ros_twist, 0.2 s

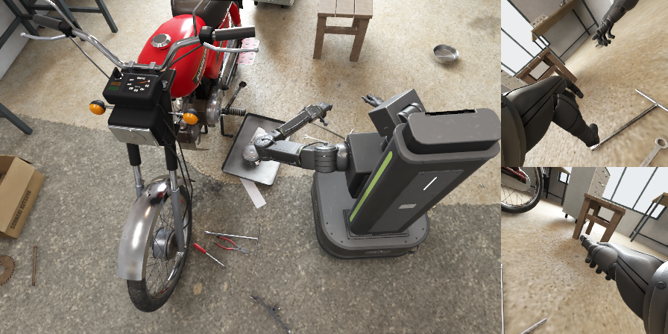R 535 -112 183, 25 39 -89, 96 -1 27, 0, tips 54 81 67, 20 68 88, 4 71 94, -11 65 89, -27 57 77. L 510 102 180, 17 -22 -96, -74 61 -27, 36, tips 12 -6 97, 13 -73 99, 5 -36 63, -8 -33 55, -18 -33 50. Base. Camera -515 434 1551, 47 5 -88, -3 -100 -7

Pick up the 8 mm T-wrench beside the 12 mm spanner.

right_twist: {linear: {x: 0.102, y: -0.011, z: 0.056}, angular: {x: 0.12, y: -0.70, z: -0.10}}
right_gripper: {position: 0.000}
right_thumb: {thumb_x: 0.000, thumb_y: 0.000, thumb_z: 0.000}
right_index: {index_x: 0.000, index_y: 0.000, index_z: 0.000}
right_middle: {middle_x: 0.000, middle_y: 0.000, middle_z: 0.000}
right_ring: {ring_x: 0.000, ring_y: 0.000, ring_z: 0.000}
right_little: {little_x: 0.000, little_y: 0.000, little_z: 0.000}
left_twist: {linear: {x: -0.006, y: -0.032, z: -0.066}, angular: {x: 0.10, y: 0.09, z: 0.02}}
left_gripper: {position: 0.024}
left_thumb: {thumb_x: 0.007, thumb_y: -0.040, thumb_z: -0.004}
left_index: {index_x: 0.005, index_y: 0.039, index_z: -0.011}
left_middle: {middle_x: 0.000, middle_y: 0.000, middle_z: 0.000}
left_ring: {ring_x: 0.000, ring_y: 0.000, ring_z: 0.000}
left_little: {little_x: 0.000, little_y: 0.000, little_z: 0.000}
cmd_vel: {linear: {x: 0.000, y: 0.000}, angular: {z: 0.00}}
